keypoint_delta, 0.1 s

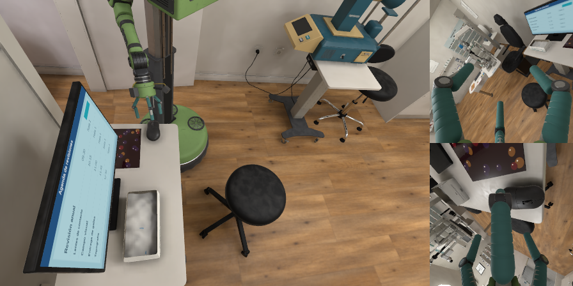R -140 800 595, 24 76 -60, -29 65 71, 100. L 316 227 789, -23 28 -93, -90 31 32, 102. Camera 1685, 15 84 52, 99 -17 0

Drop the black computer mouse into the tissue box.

R502510496501503500501501502 L500500500
